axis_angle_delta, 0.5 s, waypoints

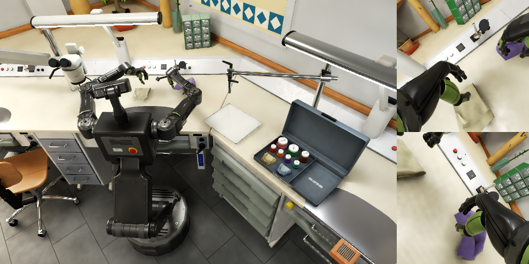R 691 -125 64, 15 -7 -99, 92 37 11, 30, tips 15 24 125, 24 70 126, 6 69 126, -10 41 67, -22 39 60. L 670 72 120, 8 -16 -98, -98 16 -10, 35, tips 15 -22 124, 24 -72 125, 6 -72 125, -10 -40 66, -22 -39 59. Base. Camera -938 -536 1235, 69 10 -71, 8 -99 -6

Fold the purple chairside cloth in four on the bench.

right position: 2.9 -1.7 -1.6; rotation: 0.23 0.17 -0.96 20.4; gripper: 3.6; thumb: 0.0 -0.3 0.0; index: 0.0 0.3 0.0; middle: 0.0 0.3 0.0; ring: 0.0 0.0 0.0; little: 0.0 0.0 0.0
left position: 0.0 0.0 0.0; gripper: 3.5; thumb: 0.0 0.0 0.0; index: 0.0 0.0 0.0; middle: 0.0 0.0 0.0; ring: 0.0 0.0 0.0; little: 0.1 0.0 -0.1
base: 0.0 0.0 0.0
